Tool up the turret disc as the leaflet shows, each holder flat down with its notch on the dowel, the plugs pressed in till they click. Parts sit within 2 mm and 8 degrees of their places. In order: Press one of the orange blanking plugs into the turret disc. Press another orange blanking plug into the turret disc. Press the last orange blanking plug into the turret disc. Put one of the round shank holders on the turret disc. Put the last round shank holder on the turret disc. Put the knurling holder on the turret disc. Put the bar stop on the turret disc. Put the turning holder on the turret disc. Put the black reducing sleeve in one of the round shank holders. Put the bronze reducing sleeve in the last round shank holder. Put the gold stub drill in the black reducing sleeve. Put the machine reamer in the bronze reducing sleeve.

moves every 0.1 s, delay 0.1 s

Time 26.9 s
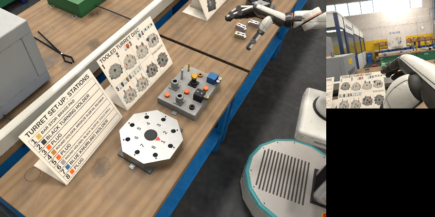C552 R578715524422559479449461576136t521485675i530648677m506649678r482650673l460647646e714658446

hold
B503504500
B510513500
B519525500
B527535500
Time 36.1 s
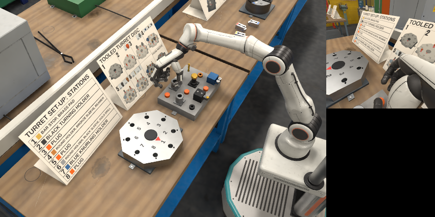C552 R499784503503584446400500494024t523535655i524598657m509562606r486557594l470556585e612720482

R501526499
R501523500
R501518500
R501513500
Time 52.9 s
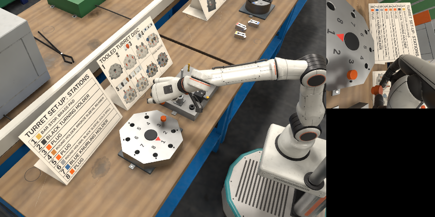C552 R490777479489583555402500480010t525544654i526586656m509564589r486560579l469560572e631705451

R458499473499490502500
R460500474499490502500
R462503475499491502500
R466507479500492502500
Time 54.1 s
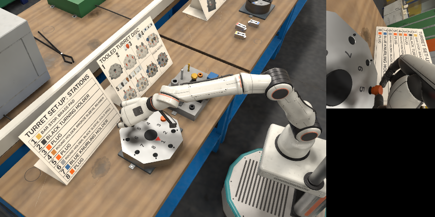C552 R456788458475583549410499456010t525544654i526586656m509564589r486560579l469560572e603719448

hold
R501501501499500500500
R501502501498500500500
R501504501
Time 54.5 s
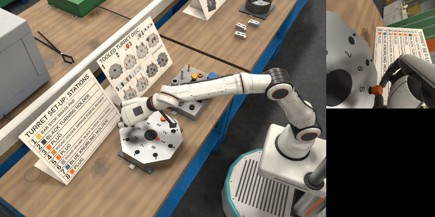C552 R456789458475584549410499456010t525544654i526586656m509564589r486560579l469560572e603719448

R501504500
R502504500
R502504500
hold
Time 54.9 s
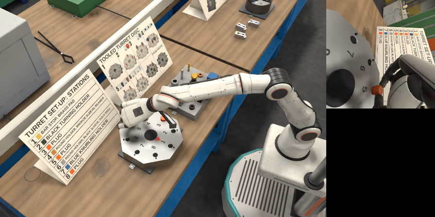C552 R456791458475584548410499456010t525544654i526586656m509564589r486560579l469560572e603719449

hold
hold
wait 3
R502498501
hold
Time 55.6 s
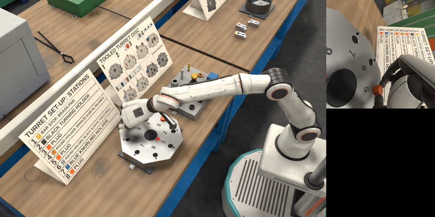C552 R456792458475584548410499456010t525544654i526586656m509564589r486560579l469560572e603719449

hold
R501498500500500499500
hold
R501500500
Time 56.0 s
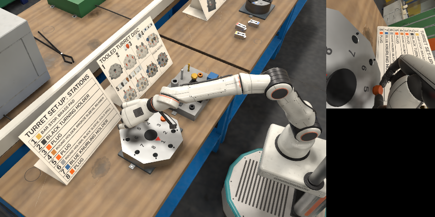C552 R457792458476584548410499456010t525544655i526586656m509564589r486560579l469560572e602719449

R502502501
R502504501
R501505500
R501506500
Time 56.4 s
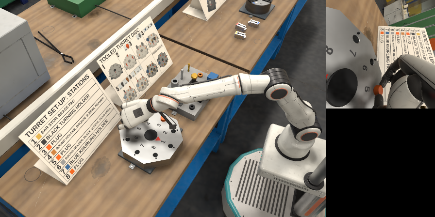C552 R457793458476584548410499456010t525544654i526586656m509564589r486560579l469560572e602720449

R502507500
R502507500
R502507501
hold
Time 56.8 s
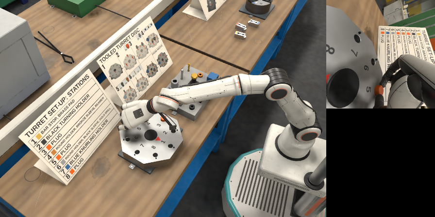C552 R456794458476584548410499456010t524544654i526586656m509564589r486560579l469560572e602720449

hold
R502504500
R502500500
R502497501
R502495501
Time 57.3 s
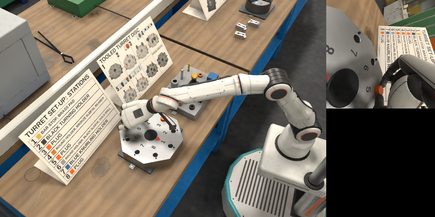C552 R456793458476585548410499456010t524544654i526586656m509564589r486560579l469560572e602720449

R502494501
hold
hold
R502497500t502507497i501492496
R502498500t500502499i500497499
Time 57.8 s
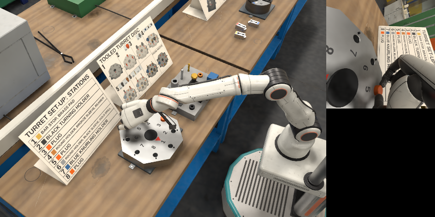C552 R457793458476585548410500456010t524544655i526586657m509564589r486560579l469560572e602720449

Rt500499500i500501500
Rt500499500i500501500
Rt500498500i500501500
Rt500497500i500502500
Rt500495500i500506499m500499502r500499502l500499502
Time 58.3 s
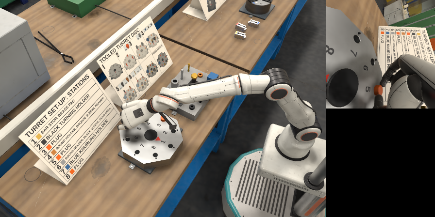C552 R457793458476584548410499456013t524542655i525589657m509564589r486560579l469560572e602720448

Rt499492500i498511499m500499508r500496504l500500504
Rt499495500i498508500m500499508r500498509l500498505
Rm500500509r500499506l501497508
Rm500499508r500500504
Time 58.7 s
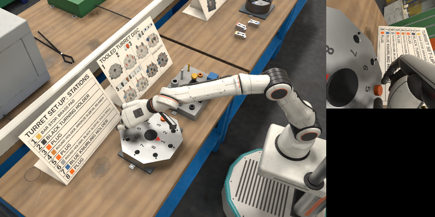C552 R457793458476584548410499456025t524535655i523599657m509563597r486557586l469558577e602720449

Ri500499500m500499507r500500503l501500503
R501497501r500500503l501500502
R504487503r500500503l501500502
R508477506499500500500r500500503
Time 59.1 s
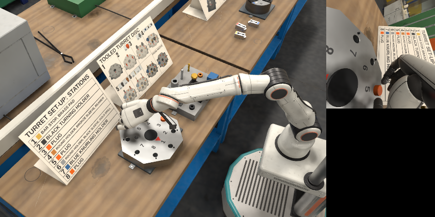C552 R457792459476584548410500456024t523535655i524598657m509562605r486557590l470556583e602720449

R517473513498501500500r500500503l500499502
R526479522496502498500m500500501l500499501
R534486529495503497500
R539493533494504497500
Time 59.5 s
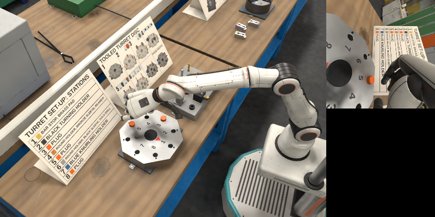C552 R465783465478586545409499458024t523535655i524598657m509562605r486557594l470555585e609715451

R542497535494504497500
R542498535494504497500
R542499535494504496500
R543499536494504496500
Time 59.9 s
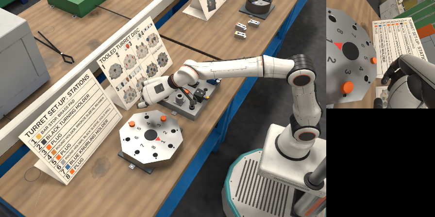C552 R483782479482591538407497463024t523535655i524598657m509562606r486557594l470555585e623708455

R542499536494504496500
R542499535494504496500
R543500536495504496500
R542500535495504496500
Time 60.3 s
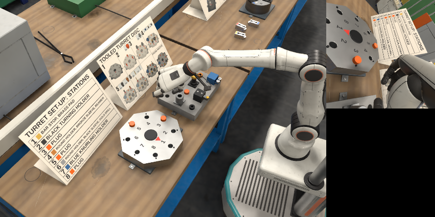C552 R502782493487594531405498468024t523535655i524598657m509562606r486557594l470555585e635704457

R541503534494504496500
R539508532494503497500
R533517527495503497500
R524523520497503497500
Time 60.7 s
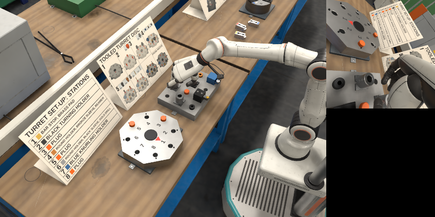C552 R519784506491597523404497472024t523535655i524598657m509562606r486557594l470555585e643703457

R515526512
R508524506
R503515502500500499500
hold
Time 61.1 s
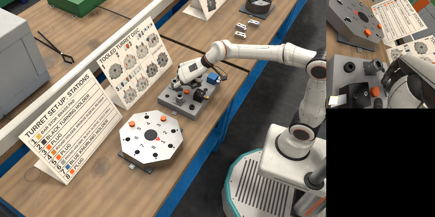C552 R524795511493598521403499474024t523535655i524598657m509562606r486557594l470555585e643703458

hold
hold
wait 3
R500500500
hold
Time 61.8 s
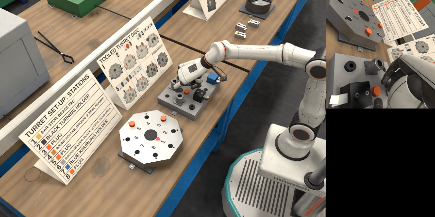C552 R524795511494598521403499474024t523535655i524598657m509562606r486557594l470555585e643703458

hold
hold
R501502499
R501506499
R501507499
